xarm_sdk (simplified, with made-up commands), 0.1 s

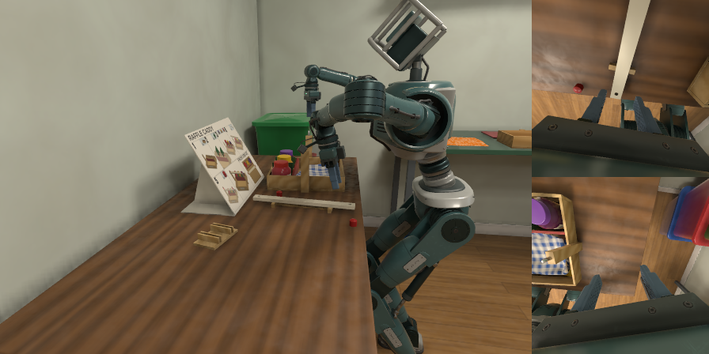R 427 -423 1031, 1 1 -100, 35 -94 0, 68. L 274 215 897, -23 1 -97, -10 -99 2, 48. Base. Camera 245 1287 1248, 23 -93 -30, -97 -23 -3
right.set_servo_cartesian([426.8, -423.1, 1031.1, -179.8, -0.9, 20.3])
right.set_gripper_position(524)
left.set_servo_cartesian([274.3, 214.8, 896.8, 179.0, 13.1, -6.1])
left.set_gripper_position(370)
base.move(0.0, 0.0, 0.0)

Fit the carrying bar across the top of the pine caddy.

right.set_servo_cartesian([426.8, -423.1, 1030.9, -179.8, -0.9, 20.3])
left.set_servo_cartesian([271.8, 217.0, 894.7, 179.7, 14.2, -5.6])
base.move(0.0, 0.2, 0.0)
